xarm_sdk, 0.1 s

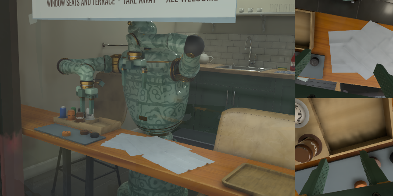R 481 -112 101, 0 -1 -100, 0 100 -1, 55. L 394 120 254, 0 0 -100, 0 100 0, 110. Base. Camera 1525 1072 474, -78 -60 -19, -61 79 4
right.set_servo_cartesian([481.3, -111.6, 100.8, -179.6, -0.3, 180.0])
right.set_gripper_position(425)
left.set_servo_cartesian([394.3, 119.9, 254.3, 179.9, 0.0, 180.0])
left.set_gripper_position(850)
base.move(0.0, 0.0, 0.0)

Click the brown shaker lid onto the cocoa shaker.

right.set_servo_cartesian([511.9, -85.3, 92.4, -180.1, -0.1, 179.9])
left.set_servo_cartesian([394.1, 119.8, 254.2, 180.0, 0.0, 180.0])
base.move(0.2, 0.1, 0.0)
